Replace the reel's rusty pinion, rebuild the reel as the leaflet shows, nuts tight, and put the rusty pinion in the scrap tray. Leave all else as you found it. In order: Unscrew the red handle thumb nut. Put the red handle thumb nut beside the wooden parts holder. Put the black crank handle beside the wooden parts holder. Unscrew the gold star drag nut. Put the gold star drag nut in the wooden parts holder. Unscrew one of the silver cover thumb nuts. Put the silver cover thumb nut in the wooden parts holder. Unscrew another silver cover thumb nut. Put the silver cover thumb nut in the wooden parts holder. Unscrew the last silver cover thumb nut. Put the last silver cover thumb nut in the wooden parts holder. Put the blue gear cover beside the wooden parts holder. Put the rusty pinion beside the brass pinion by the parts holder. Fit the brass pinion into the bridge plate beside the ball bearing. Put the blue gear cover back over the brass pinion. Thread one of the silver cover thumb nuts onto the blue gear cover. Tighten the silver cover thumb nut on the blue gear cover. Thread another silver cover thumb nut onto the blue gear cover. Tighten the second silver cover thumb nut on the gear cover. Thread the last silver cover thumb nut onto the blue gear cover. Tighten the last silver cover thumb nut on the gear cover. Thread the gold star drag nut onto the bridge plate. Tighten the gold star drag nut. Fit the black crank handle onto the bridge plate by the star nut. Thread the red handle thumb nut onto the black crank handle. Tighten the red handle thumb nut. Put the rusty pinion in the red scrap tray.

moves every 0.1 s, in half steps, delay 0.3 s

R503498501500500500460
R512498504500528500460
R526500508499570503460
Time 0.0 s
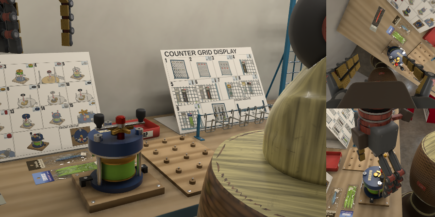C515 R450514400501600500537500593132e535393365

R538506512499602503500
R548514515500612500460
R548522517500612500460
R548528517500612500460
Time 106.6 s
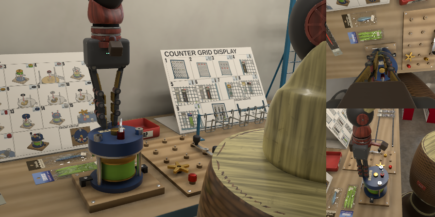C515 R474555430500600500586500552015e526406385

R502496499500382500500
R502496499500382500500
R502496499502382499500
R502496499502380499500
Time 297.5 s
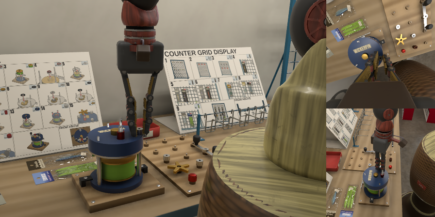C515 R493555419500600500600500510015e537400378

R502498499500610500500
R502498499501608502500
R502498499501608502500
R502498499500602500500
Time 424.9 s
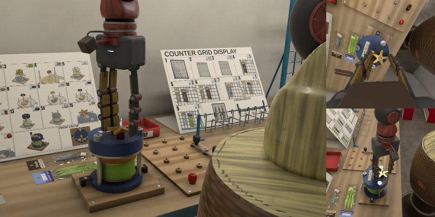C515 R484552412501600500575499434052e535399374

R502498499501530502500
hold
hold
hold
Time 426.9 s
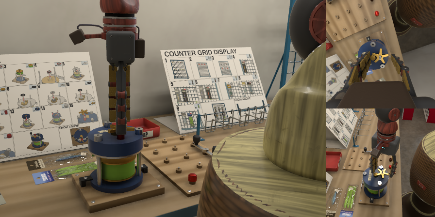C515 R484548411500600500518500402068e538398372

R569504569499432498463
R578524578499430498500
R583540579502430499500
R582550575504432499500
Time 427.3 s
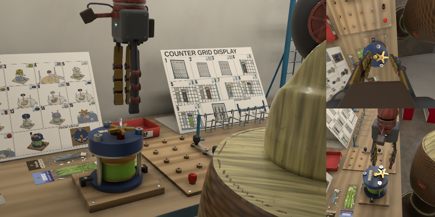C515 R489540416499600500543500410054e545395369

R581554573504430499500
R579556574503430497500
R579556574503430497500
R578558572504430499500
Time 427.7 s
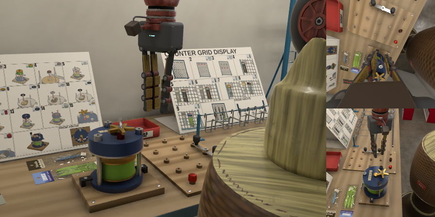C515 R505547432499600499581500441025e545398378

R578558572504430499500
R578558570504430499500
R569556565503430497500
R560556557503434497500
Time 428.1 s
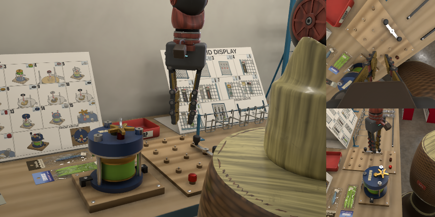C515 R520559447499600499599501486025e545404393

R540554535503450497500
R520550514504468499500
R506536500502484499500
R501522497
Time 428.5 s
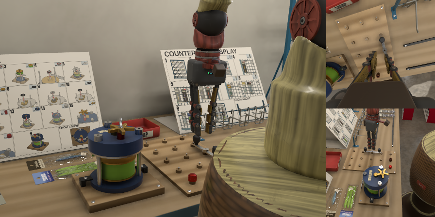C515 R534571461499600499594501534025e548412408

R501508497502500499500
hold
hold
hold
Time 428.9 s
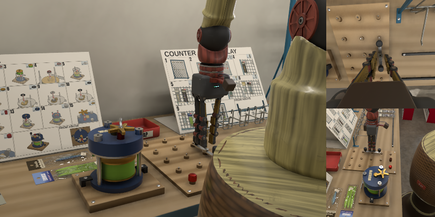C515 R537579463500600499588501548025e548417415

hold
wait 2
R499498498
hold
hold
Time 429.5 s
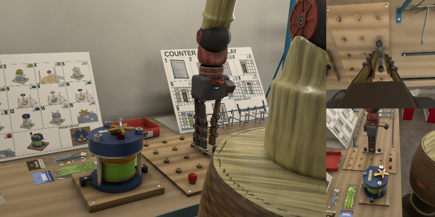C515 R537580463500600500588500548025e548418415

R501496497
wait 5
R501508496
R501518496500498500500
R501522496
R500516500
hold
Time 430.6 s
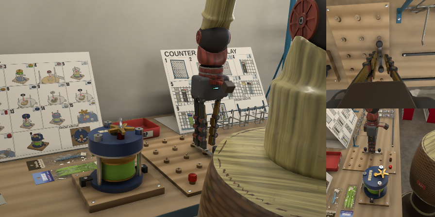C515 R536580463500600500588500547025e547418415

R501500496
hold
R501498496500500500484
hold
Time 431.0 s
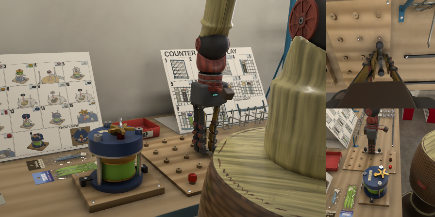C515 R536584463500600500588500548025e547421418

hold
hold
hold
hold
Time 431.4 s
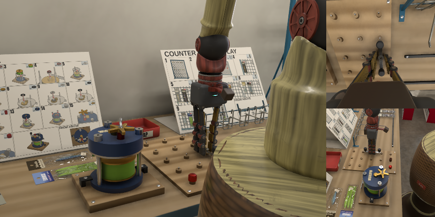C515 R536584462500600500588500548024e547421418

hold
hold
hold
hold
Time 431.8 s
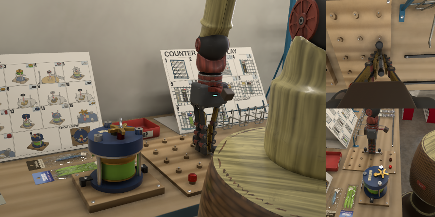C515 R536584463500600500588500548016e547421418

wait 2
R501478497
R499458496500494500500
R485442482500476500500
R466436463500458500500
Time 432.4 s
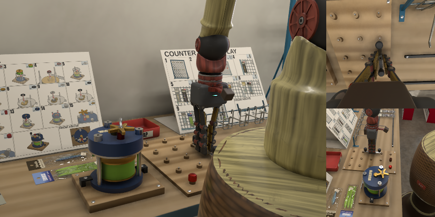C515 R536584462500600500588500548015e547421418

R447434445500448500500
R435430436500446500500
R429430432498446501500
R429430432498446501500
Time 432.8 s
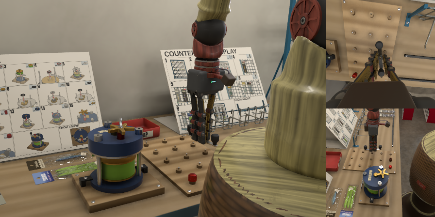C515 R532573458500600500576500565015e546414410

R431432431498446501500
R431432431499446503500
R429432430497446503500
R429432430496444501500
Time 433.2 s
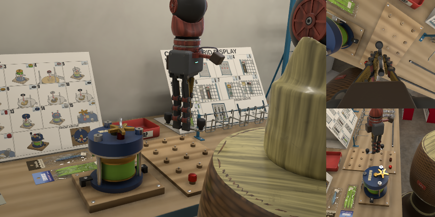C515 R518560444501600501547499588015e543405393

R426436428498444501500
R425444427498446501500
R425458425496446501500
R425472427496446501500
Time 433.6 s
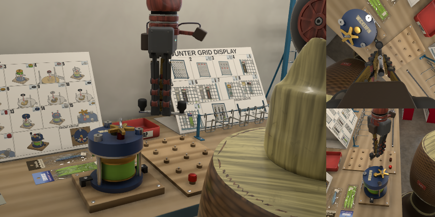C515 R503546431501600501510499600015e544398378

R438492439496446501500
R455508456499448503500
R478516478497464503500
R494514494499484503500
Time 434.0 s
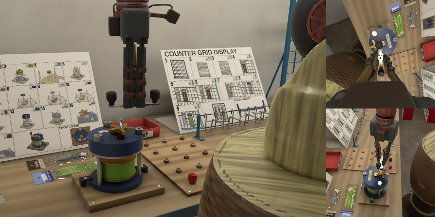C515 R488539416501600501472499596015e545395369

R503508501
hold
R502498499500500500500
hold
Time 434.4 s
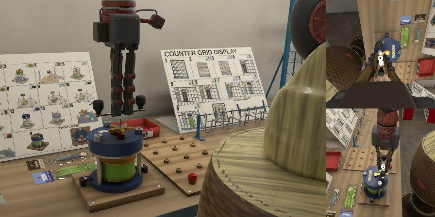C515 R484542412500600500453500588015e541396369

hold
hold
hold
hold
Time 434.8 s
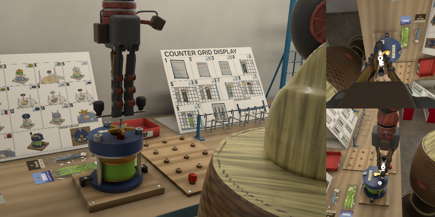C515 R484543412500600500453500588015e541396369

hold
R503498501
hold
hold
R503496501
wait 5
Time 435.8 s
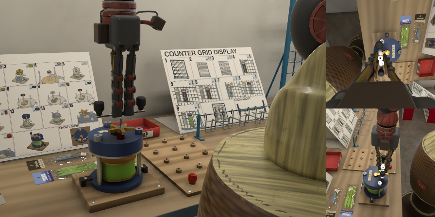C515 R484543412500600500453500588015e541396370

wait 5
R502504499
R502512499
R504514499500502500500
R504510499
hold
hold
hold
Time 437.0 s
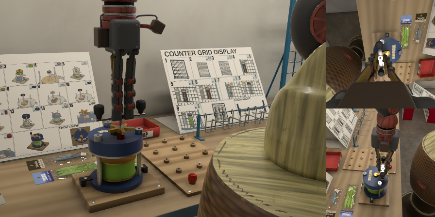C515 R484545412500600500453500588015e540397371

R502506499
R502514499
R502518499
R502512499
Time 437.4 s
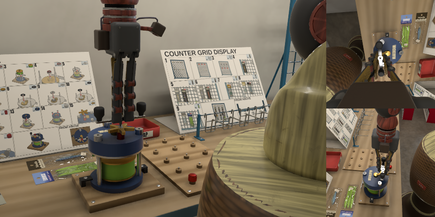C515 R484546412500600500454500589015e539397371

R503506501
hold
hold
R502498499
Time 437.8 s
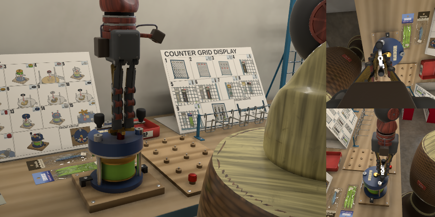C515 R484549412500600500454500589015e537398372

R502498499500500500510
hold
hold
hold
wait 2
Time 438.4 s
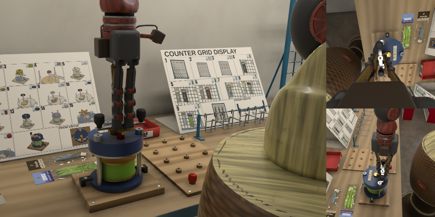C515 R484549412500600500454500589015e537398373

hold
hold
hold
hold
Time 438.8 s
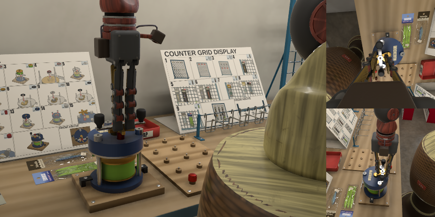C515 R484549412500600500454500589025e537398373

R502480499
R502460499
R502440499500504500500
R508434499500514500500
R527444503500532500500
R548460511500550500500
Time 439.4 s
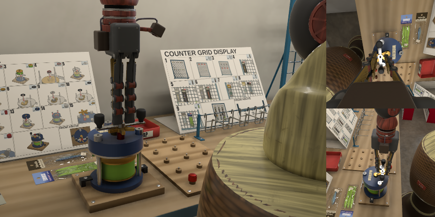C515 R484545412500600500454500589025e539397371

R578482517498560501500
R597498523498562501500
R600522524499562498500
R590546521501562497500
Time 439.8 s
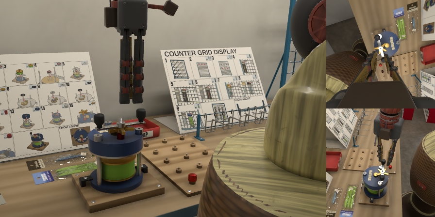C515 R490535413500600500478499598025e548394365

R576574516501562497500
R562588512499562498500
R553598511499562498500
R548600511501562497500
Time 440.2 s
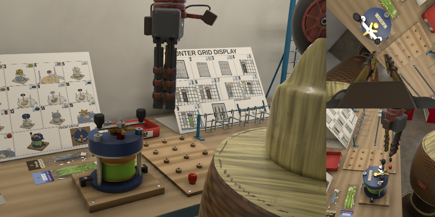C515 R509541418499600500521500598025e554394363

R545598507501562497500
R539592508502562499500
R527578505502560499500
R517560500502554499500
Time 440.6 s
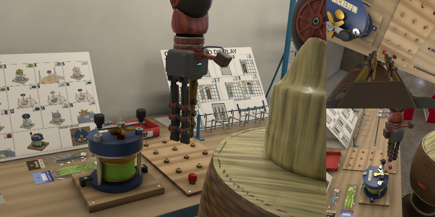C515 R518558420500600499557501582025e547399376

R508538499502534499500
R503520497
R502506499
hold
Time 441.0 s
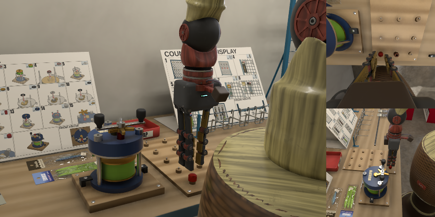C515 R524576421500600499587500549025e541408390

hold
R501498497
hold
hold
hold
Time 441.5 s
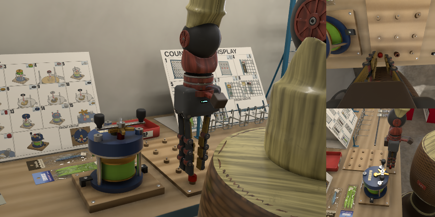C515 R524578421500600499588500547025e540409392

hold
hold
hold
R499498498
hold
hold
R501496497
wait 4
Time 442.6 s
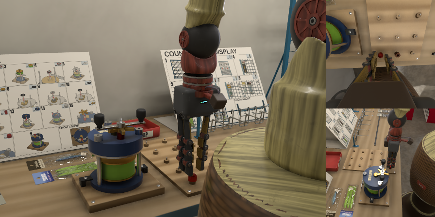C515 R524578421500600499588500548025e540410392

R502510499
R502524499
R504528499
R502520499
R502508499
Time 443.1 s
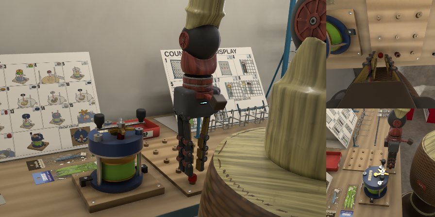C515 R524579421500600499588500548025e540410393

hold
hold
R501498497503500501485
hold
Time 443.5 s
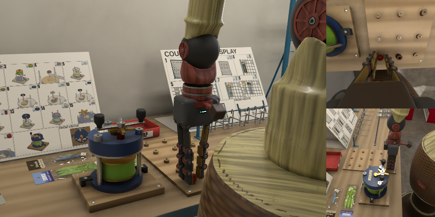C515 R524583421500600499588500548025e538413397

R501498497500500500500
hold
hold
hold
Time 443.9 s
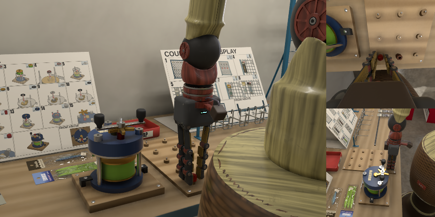C515 R524584421500600500588500548025e538414396

hold
hold
hold
hold
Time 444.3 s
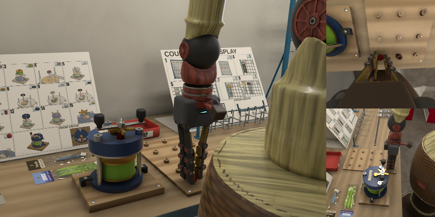C515 R524583421500600500588500548017e538414397

hold
hold
R501478497500492500500
R499456498500478500500
R492432496500444500500
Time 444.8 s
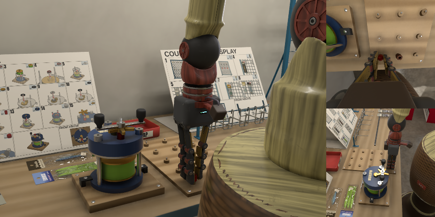C515 R524583421500600500588500548017e538414397

R485420493500410500500
R474412492500390500500
R470412492500386500500
R467412490499384498500
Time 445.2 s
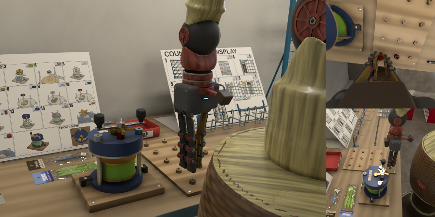C515 R523574421500600500572500569017e541408390

R467412490499384498500
R465412491498386501500
R463412490498386501500
R456418488498386501500
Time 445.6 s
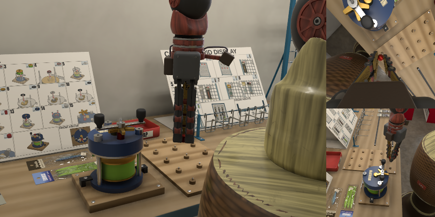C515 R517557419500600501501499600017e547399375

R449424486500384500500
R435438485500384500500
R424450482498384501500
R417468480497386499500
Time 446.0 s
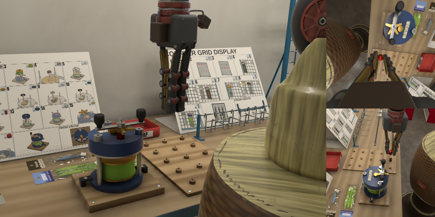C515 R508540417500600501429500570017e554394364

R415482481498386501500
R431502484499386503500
R451516488499392503500
R476520493499426503500
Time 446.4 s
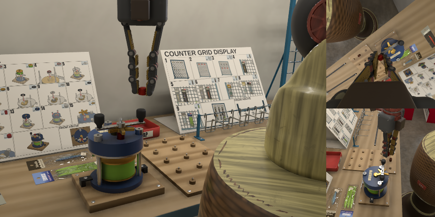C515 R493531414501600501400501497017e553392362

R492516496499464503500
R502508499
R504502499500498500500
hold
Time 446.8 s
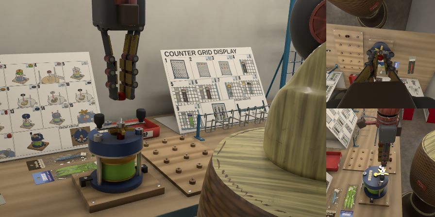C515 R484534412501600500421500439017e546394366

hold
hold
hold
hold
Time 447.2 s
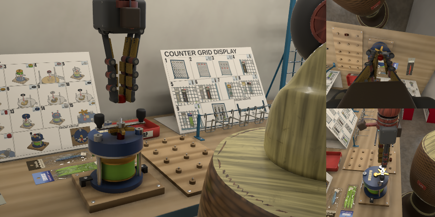C515 R484535412500600500422500437017e545394366

hold
hold
R503498501
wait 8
R503512501
R501530502
R501542502
R502540499
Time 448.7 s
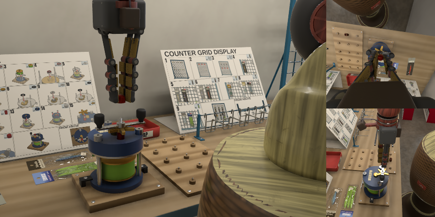C515 R484535412500600500422500437017e545394366

R502530499
R504518499
hold
R503500501
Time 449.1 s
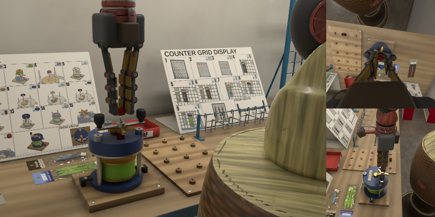C515 R484542412501600500422500437017e540396370

hold
hold
R503500501500546500500
R503500501500592500500
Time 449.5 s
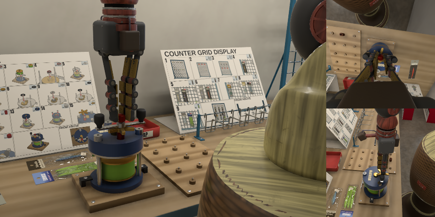C515 R484545412500600500422500437017e539397371

R503500501500616500500
R503500501500618500500
R503500501500620500500
R503500501500620500500
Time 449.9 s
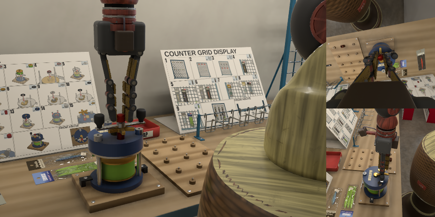C515 R484545412500600500404500473017e539397371

R503500501500620500500
R503500501500620500500
R504498501501620502500
R504498501501620502500
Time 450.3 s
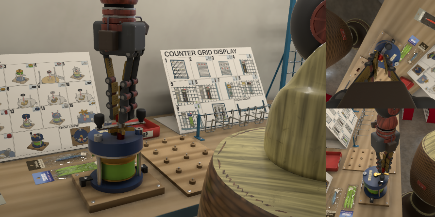C515 R484545412500600500415500553017e539397371

R504498501498620501500
R504498501498618501500
R504498501498618501500
R504498501500618500500
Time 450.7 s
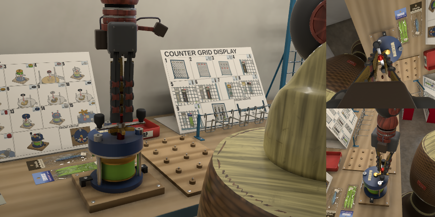C515 R484546412500600501483499598017e539397371

R504498501500618500500
R504498501498618501500
R504498501498618501500
R504498499500618500500
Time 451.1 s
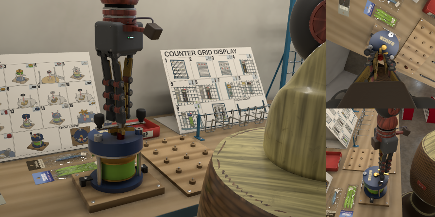C515 R484546412500600500561499579017e539397371

R504498499500618500500
R502498499501618502500
R502498499501618502500
R502498499498618501500
